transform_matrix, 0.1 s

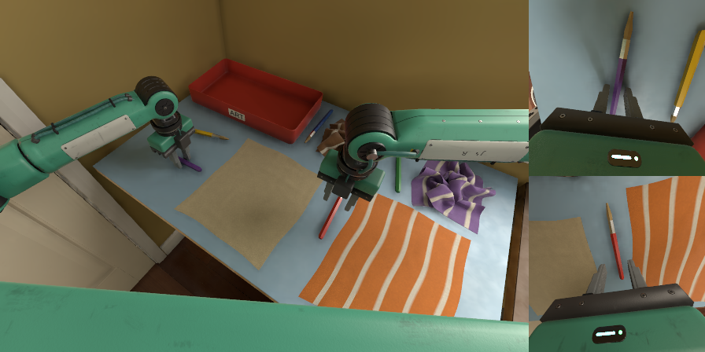R 431 -139 75, 0 0 -100, -46 -89 0, 40. L 570 269 14, 0 0 -100, 89 -45 0, 27. Base. Head 4 54. Camera 128 6 571, 58 4 -81, 7 -100 0
right matrix: 0.886 -0.464 0.004 0.431 -0.464 -0.886 -0.001 -0.139 0.004 -0.001 -1.000 0.075; gripper: 0.040
left matrix: 0.455 0.891 -0.003 0.570 0.891 -0.455 -0.001 0.269 -0.002 -0.002 -1.000 0.014; gripper: 0.027
base: 0.000 0.000 0.000
head: 0.071 0.942

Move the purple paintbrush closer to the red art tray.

right matrix: 0.886 -0.465 0.003 0.431 -0.465 -0.886 -0.001 -0.139 0.003 -0.001 -1.000 0.075
left matrix: 0.454 0.891 -0.002 0.570 0.891 -0.454 -0.001 0.269 -0.002 -0.001 -1.000 0.014; gripper: 0.024
